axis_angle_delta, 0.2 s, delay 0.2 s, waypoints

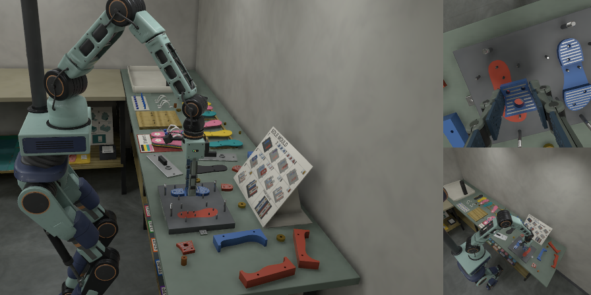R 424 -271 848, 0 -2 -100, 1 100 -2, 40. Base. Camera 169 -1477 1559, 25 87 -41, 97 -24 8

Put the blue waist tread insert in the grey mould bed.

position: 1.2 8.8 -0.1; rotation: 0.97 0.21 -0.11 0.4; gripper: 2.9
base: 0.0 0.0 0.0
